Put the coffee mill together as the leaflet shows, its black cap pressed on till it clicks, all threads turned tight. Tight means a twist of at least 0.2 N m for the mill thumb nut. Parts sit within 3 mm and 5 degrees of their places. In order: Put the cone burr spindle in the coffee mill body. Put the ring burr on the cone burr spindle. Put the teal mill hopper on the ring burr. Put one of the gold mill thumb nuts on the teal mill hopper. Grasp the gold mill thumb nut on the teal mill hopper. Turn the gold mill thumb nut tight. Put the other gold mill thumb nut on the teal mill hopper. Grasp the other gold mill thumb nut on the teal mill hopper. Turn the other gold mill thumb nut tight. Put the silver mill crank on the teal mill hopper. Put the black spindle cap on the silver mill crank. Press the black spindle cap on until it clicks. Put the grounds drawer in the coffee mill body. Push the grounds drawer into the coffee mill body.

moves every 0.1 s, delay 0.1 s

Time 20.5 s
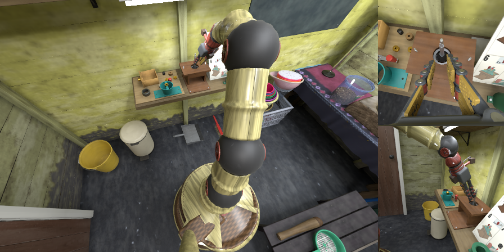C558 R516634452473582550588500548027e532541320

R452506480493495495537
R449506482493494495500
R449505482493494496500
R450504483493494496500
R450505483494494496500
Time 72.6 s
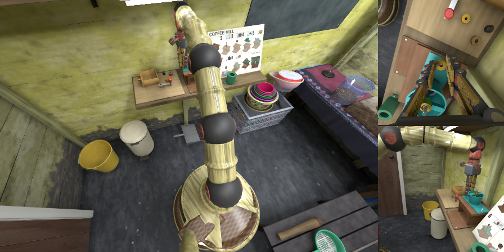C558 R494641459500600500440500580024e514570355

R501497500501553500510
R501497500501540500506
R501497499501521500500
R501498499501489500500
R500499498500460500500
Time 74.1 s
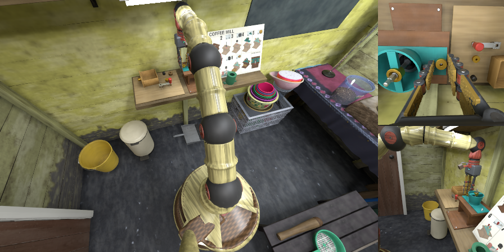C558 R494641459500600501410500457030e514570355

R500498499500445499500
R500498499500445499500
R500498498501445500500
R500498498501445500500
R500497498501445499500
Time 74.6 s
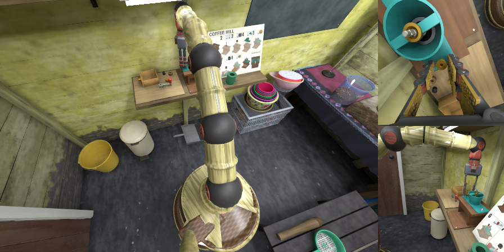C558 R494641459500600500492500400030e514570355

R499498498500447499486
R499499498500460500500
R500499499500480500500
R501498498500512500500
R500498498500540500500
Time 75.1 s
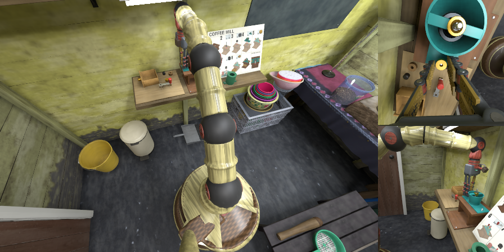C558 R494641459500600500554500416025e514570355

R500498498500553500500
R500498498500555500500
R499498498500555501500
R499498499500556501500
R499498499500556501500
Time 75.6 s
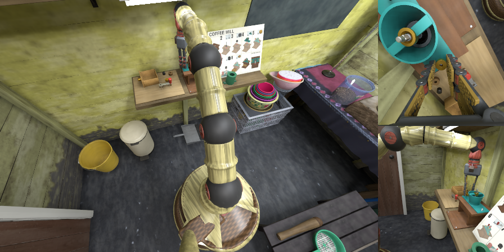C558 R494641459500600500460500408024e514570355

R499498499500555501500
R499498499500555501500
R500498499500555501500
R500498500500555501500
R500498500500555501500
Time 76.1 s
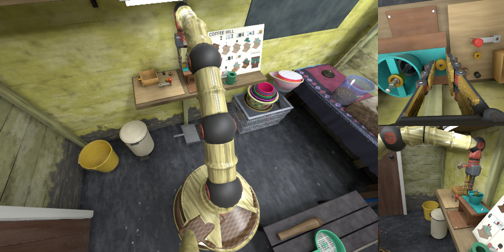C558 R494641459500600500402500478024e514570355

R500498500501555500500
R500498500501555500500
R500498500501556500500
R500498500501556501500
R501498500501555501500
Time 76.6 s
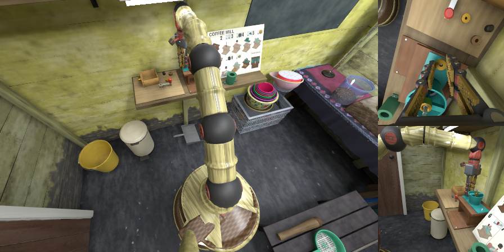C558 R494642459500600500440501580024e514571356

R501498500501552500510
R501498499500540500506
R501498499501521500500
R501498499501489500500
R500497498501460500500
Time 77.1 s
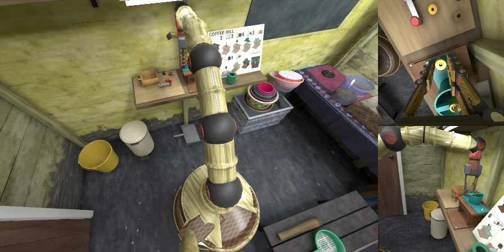C558 R494642459500600500502500600030e514570355

R500497498500447499500
R500498498500444499500
R499499499500444500500
R500498499501445500500
R500498498501445499500
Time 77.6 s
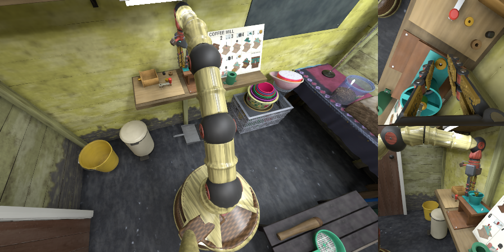C558 R494642459500600500417500556030e514570355

R500498498500445499500
R500498498500445499500
R500498499500445500500
R500498498500445500500
R500498498501445500500
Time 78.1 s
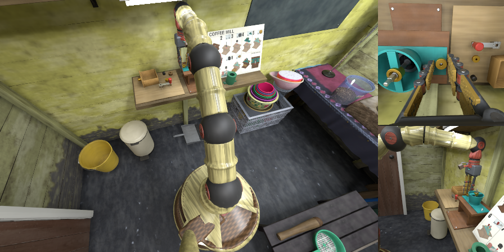C558 R494641459500600500410500457030e514570355

R500498498501445500500
R500497498501445499500
R500499498500445499500
R499499499500445499500
R500499499500445500500
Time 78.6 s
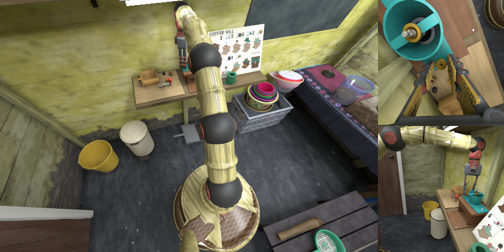C558 R494641459500600500492500400030e514570355

R500497498501447500486
R500497498501460500500
R500497498500475500500
R500499498500488500500
hold
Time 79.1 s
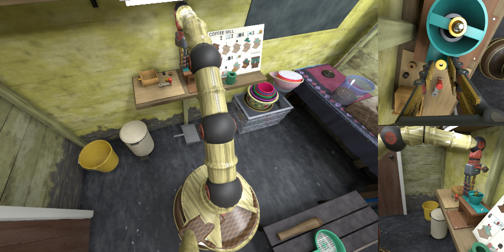C558 R494641459500600500560500420030e514570355

hold
hold
hold
hold
hold
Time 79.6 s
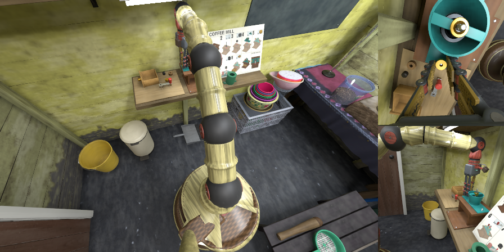C558 R494641459500600500561500421024e514570355

R500498498500523500500
R500498498500547500500
R500498498500555500490
R500498498500555500500
R500498498499555501500
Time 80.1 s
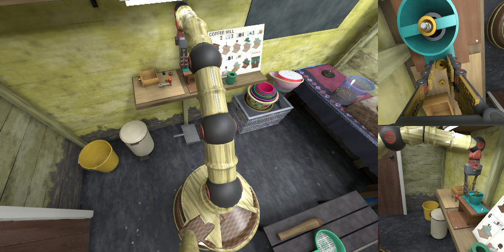C558 R494641459500600501500501400024e514570354

R500498499499555501500
R500498499500555501500
R499498499500555500500
R499498499500555500500
R500498499500555501500
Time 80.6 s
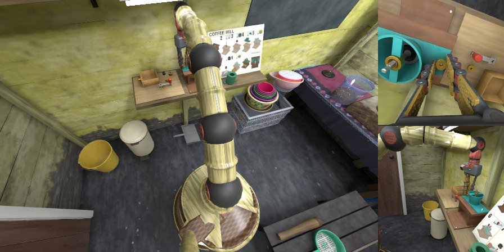C558 R494641459501600500414501449023e514570355

R500498499501556501500
R500498499501556501500
R500498499500555501500
R500498500500555501500
R500498500500555500500
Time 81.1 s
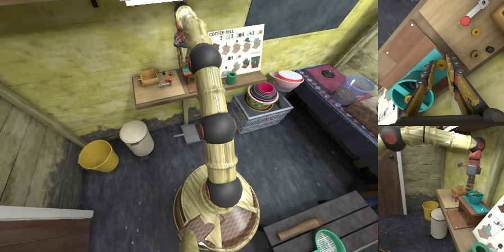C558 R494641459500600500413500549023e514570355

R500498500501555500500
R500498500501555500500
R500498499501553500510
R501498499501540500506
R501498499501521500500
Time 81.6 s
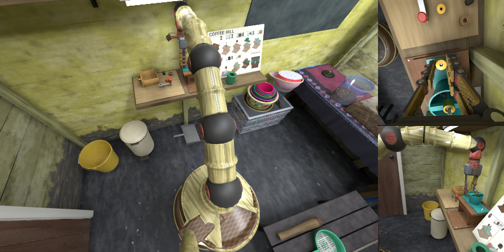C558 R494641459500600500494500600023e514570355

R501498499501489500500
R500498498501460500500
R499498498501447500500
R499498498500444499500
R500498498500444499500
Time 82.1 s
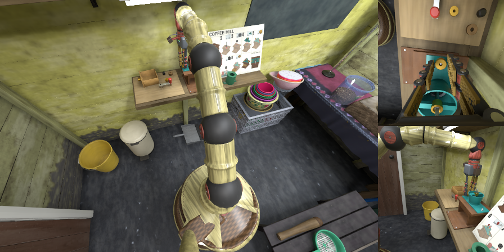C558 R494642459500600501457499590030e514570354

R500498499500445500500
R500498499500445500500
R500498498501445499500
R500498498501445499500
R500497498500445500500
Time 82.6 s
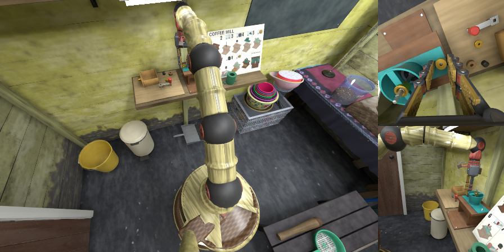C558 R494642459500600500400500508030e514570355

R500499498500445500500
R500499499501445499500
R500498498501445499500
R500498498500445500500
R500498498500444500500
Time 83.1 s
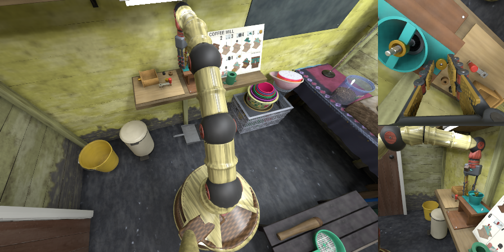C558 R494641459500600501443501418030e514570355

R500498499501444499500
R499498498501445499500
R499498498500448500486
R500498498500461500500
R501498499500479500500
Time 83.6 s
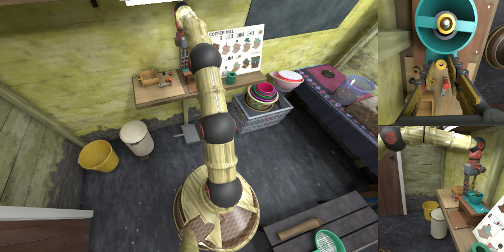C558 R494641459500600500541500409030e514570355

R500498498500511500500
R500498498500540500500
R500498498500553500500
R500498498500556500500
R499498498500556500500
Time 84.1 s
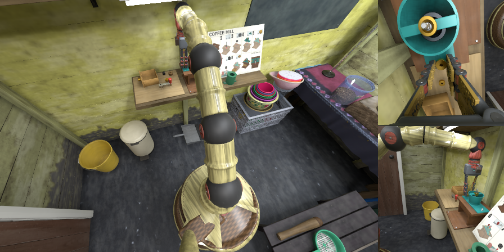C558 R494642459500600500501500400024e514570355

R499498499500555501500
R499498499500555501500
R499498499500555501500
R499498499500555501500
R500498499500555501500
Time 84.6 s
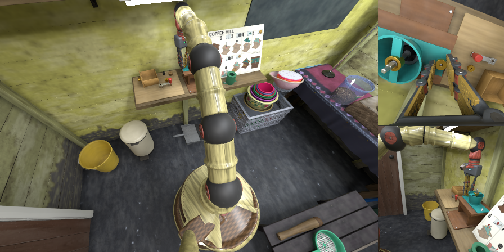C558 R494642459500600500414500449024e514570355

R500498499500555501500
R500498500500556500500
R500498500500556500500
R500498500501555500500
R500498499501555501500
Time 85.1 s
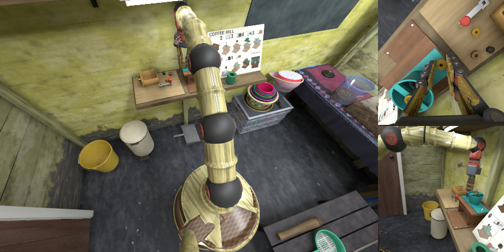C558 R494642459501600499413501549024e514571356

R500498500501555501500
R500498500501555500500
R500498500501553500510
R501498499501540500506
R501498499501521500500
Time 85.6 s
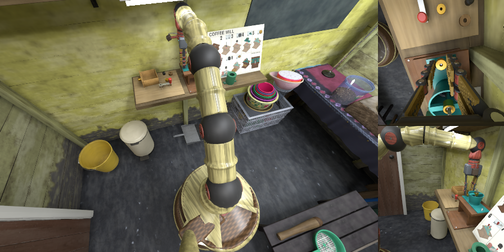C558 R494642459500600500494500600024e514570356

R501498499501489500500
R500498499501460500500
R500498498500447499500
R500498498500444499500
R500498498500444500500
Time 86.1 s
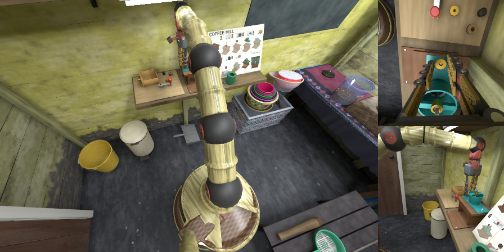C558 R494642459501600500447500585030e514570355

R500497498501445500500
R500498498501445500500
R500498498500445499500
R500499499500445499500
R499499499500445500500
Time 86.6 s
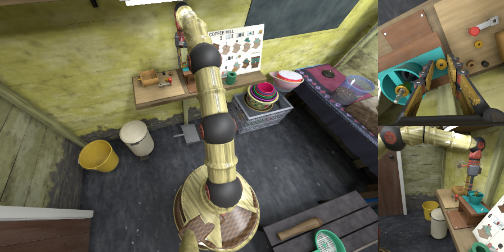C558 R494642459500600500400500497030e514570355

R500498498501445500500
R500497498501445499500
R500497498501445499500
R499499499500445499500
R500499499500445500500
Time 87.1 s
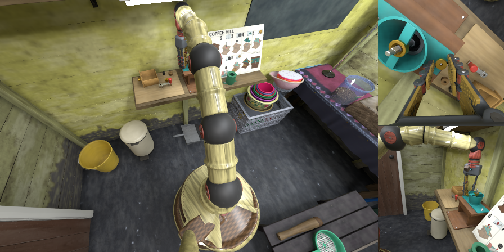C558 R494642459500600501452501412030e514570355

R500498498500444500500
R500497498501444500500
R500498498501448499486
R500498498500461499500
R500499498500475500500
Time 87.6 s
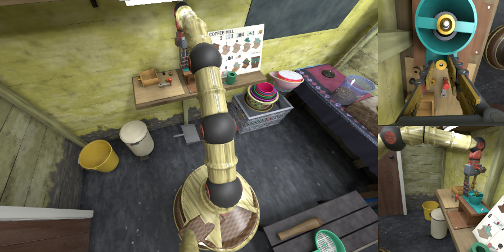C558 R494642459500600500548500412030e514570355

R500498499500488500500
R500498498
hold
hold
hold
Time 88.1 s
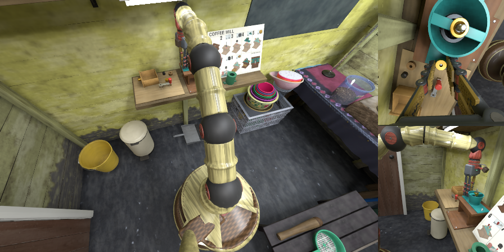C558 R494642459500600500561500421024e514570355

hold
R500498498500523500500
R500498498500546501500
R500498498500555501500
R500498498500555500500
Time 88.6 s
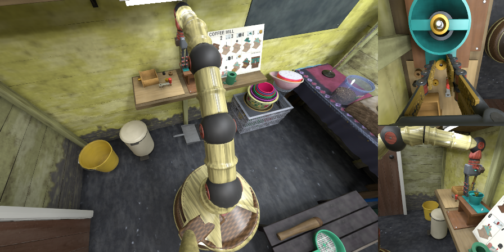C558 R494642459500600500531500405024e514570355

R499498499500555500500
R499498499500555501500
R499498499500555501500
R500498499500555501500
R500498499500556501500
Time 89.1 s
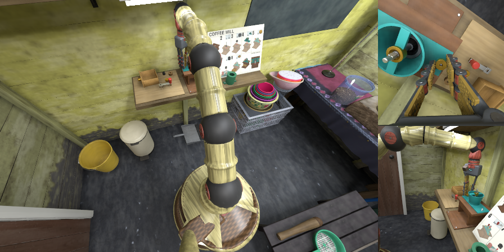C558 R494642459501600500426500432024e514570355

R500498499500556501500
R500498500500555500500
R500498500500555500500
R500498500501555500500
R500498500501555500490
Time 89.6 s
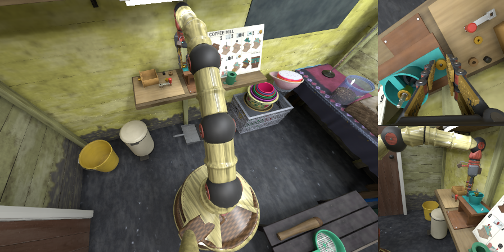C558 R494642459500600499405501530024e514571356

R500498500501555500500
R500498500501556501500
R501497499501556501500
R500498499500483500500
hold
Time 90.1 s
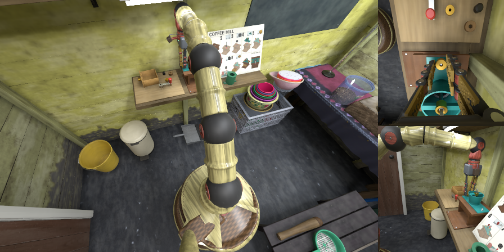C558 R494642459500600500467500594024e514570355

hold
R500498498
hold
R500498498501500500510
R500498498501500500506
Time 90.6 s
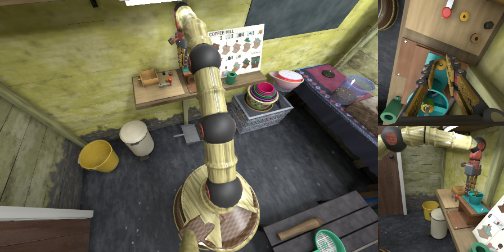C558 R494642459500600499436501577023e514571355

hold
hold
hold
hold
R500498498500491500500
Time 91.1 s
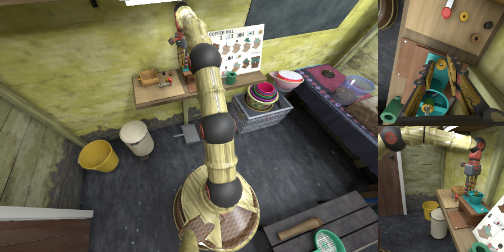C558 R494642459500600500436500577029e514570355

R500498498500470500500
R500498499500462500500
R500498499500477500500
R500498498500493499500
hold
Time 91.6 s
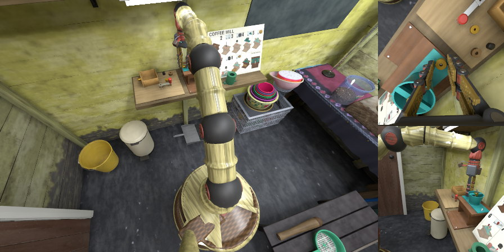C558 R494642459500600499411501545030e514571355

R499498498500500500470
hold
hold
hold
hold
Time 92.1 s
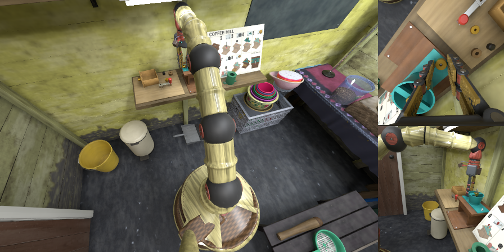C558 R494642459501600499411501545030e514571355

hold
hold
hold
R500498498501507500500
R500498498501522500500
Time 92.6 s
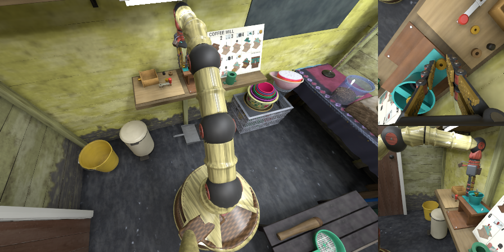C558 R494642459501600499411501546024e514571355

R500498498500535500500
R499498498500541500500
R500498498500542500500
R500498498500541500500
R500498498500535501500
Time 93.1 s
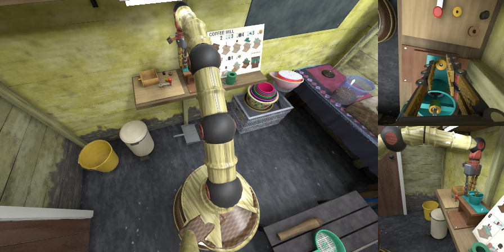C558 R494642459501600499459501591024e514570355

R500498498500519500500
R500498498500506500500
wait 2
R500498498500500500510
R500498498500500500507
hold
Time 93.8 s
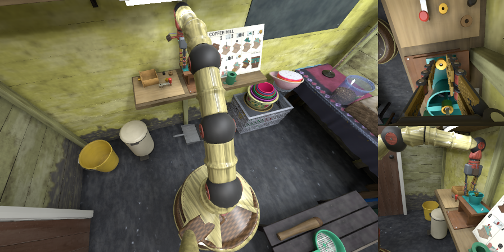C558 R494642459501600499482501598023e514571355

hold
hold
hold
R500495498
R500489498
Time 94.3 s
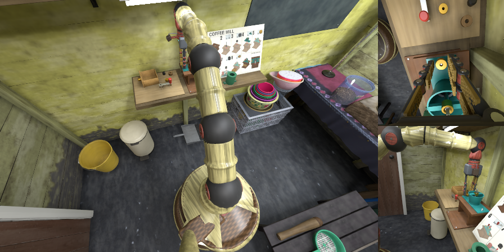C558 R494642459501600499482501598030e514571355

R496485497
R489490494
R481498491500496500506
R476505491501484500500
R475508493501471500500
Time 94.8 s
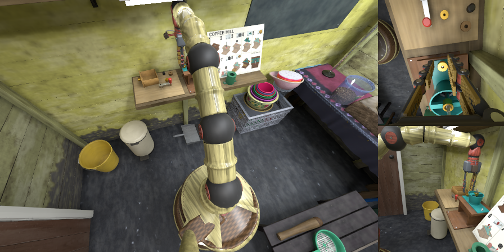C558 R489638457500600499480501598030e512570354

R478511495500461500500
R480513498500456500500
R481514499500455500500
R481514499500454500500
R481514498501454501500
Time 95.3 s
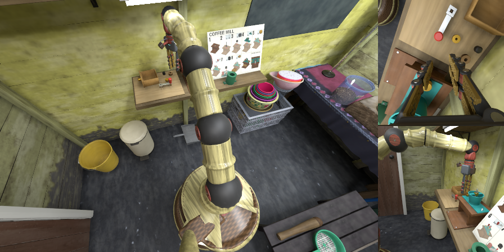C558 R478645456501600500421501561036e506572354

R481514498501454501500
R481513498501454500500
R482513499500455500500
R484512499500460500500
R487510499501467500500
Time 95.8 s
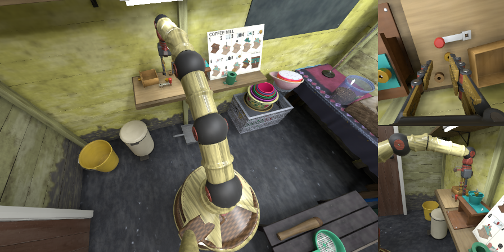C558 R467654456500600500402500479036e501577356

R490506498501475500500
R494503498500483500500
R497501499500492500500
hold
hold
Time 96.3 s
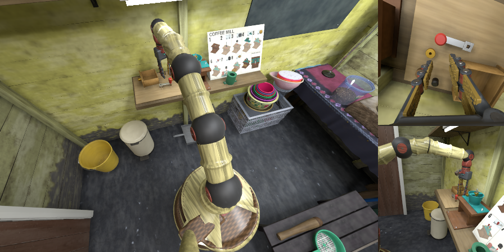C558 R463658456500600500419500441036e499580357

hold
R504490499500497500500
R508482499500493500500
R517480500501487500500
R524484501501480500500
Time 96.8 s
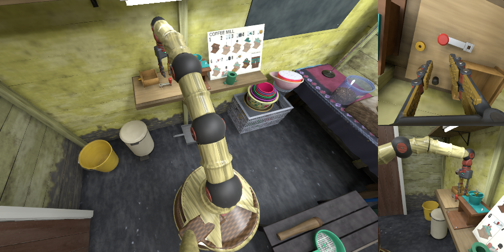C558 R464654456500600500422500437036e500578357

R529494502500475500500
R529505502500474500500
R522517502500480500500
R513524500500487500500
R507527499500494499500
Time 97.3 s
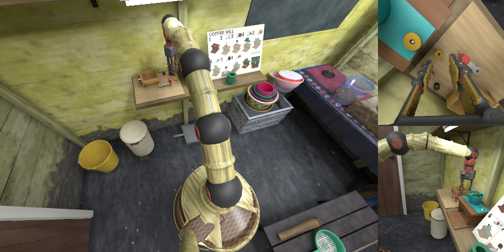C558 R477655458500600500454500411036e506575356

R503526499500498499500
R500518499
R500511498
hold
R500499498
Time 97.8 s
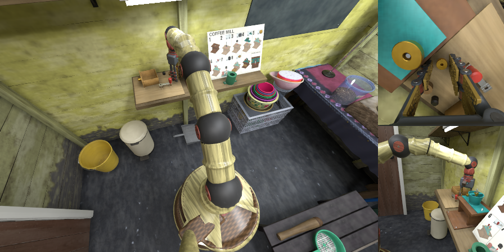C558 R479667458500600500459500409036e507578357

hold
hold
hold
R499498498501500500463
hold
hold
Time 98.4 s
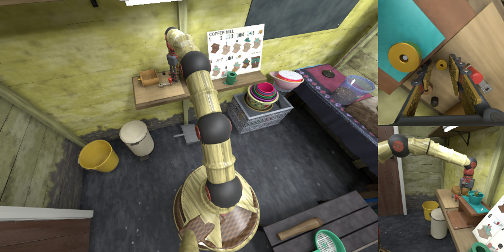C558 R479668458500600500459501409036e507577357

hold
hold
hold
hold
hold
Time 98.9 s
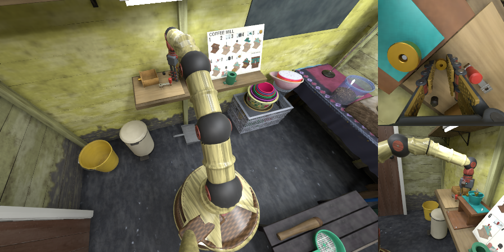C558 R479667458500600501459501409024e507577357

hold
hold
R501489497
R502480494501499501500
R505474485504497501500
R508474474507495502500
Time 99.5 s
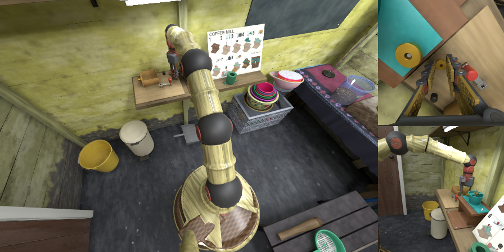C558 R480663456499600502460501408023e507575355

R511475466509493502500
R513477462510493502500
R513479461511492502500
R514478461511491501500
R519476463511489500500
